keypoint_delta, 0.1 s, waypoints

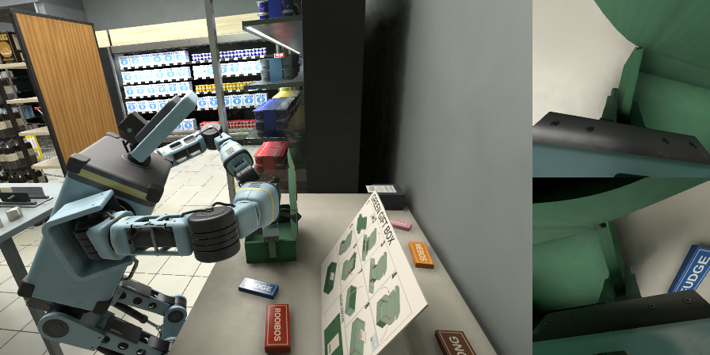R -21 566 808, 1 100 1, 1 1 -100, 13. L -3 571 1056, 47 88 2, 2 1 -100, 13. Base. Camera 604, -3 35 94, 100 7 0

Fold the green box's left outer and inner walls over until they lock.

R498506501502500489502500514 L501517500500501512500500503 B500500500
